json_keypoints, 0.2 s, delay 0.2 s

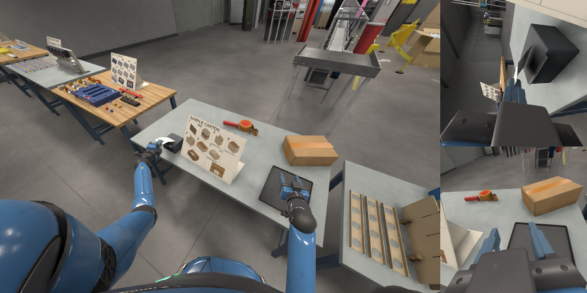R 501 -253 226, 94 -8 -34, -9 -100 0, 56. L 725 489 134, 97 3 -22, -22 10 -97, 0. Base. Head 8 47. Camera 108 11 815, 68 9 -73, 13 -99 0
{"right": {"points": [388.3, -242.4, 267.2, 504.1, -214.5, 226.2, 497.2, -290.5, 226.1]}, "left": {"points": [608.3, 484.8, 160.9, 723.1, 489.9, 124.7, 727.6, 487.9, 144.3]}, "base": [0.0, 0.0, 0.000], "head": [0.135, 0.819]}

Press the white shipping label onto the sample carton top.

{"right": {"points": [389.0, -242.4, 266.7, 504.7, -214.5, 225.6, 497.9, -290.5, 225.6]}, "left": {"points": [605.7, 486.4, 183.5, 720.5, 491.3, 147.5, 724.9, 489.4, 166.9]}, "base": [-0.1, 0.0, 0.000], "head": [0.133, 0.818]}
